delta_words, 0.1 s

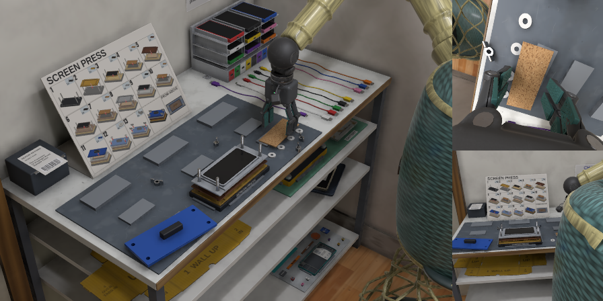R 153 1061 1575, 1 100 0, -83 0 55, 68. Base. Camera 1107, 0 59 81, 100 0 0

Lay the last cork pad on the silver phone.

R down 15 near 1 tipaway 0 B500500500
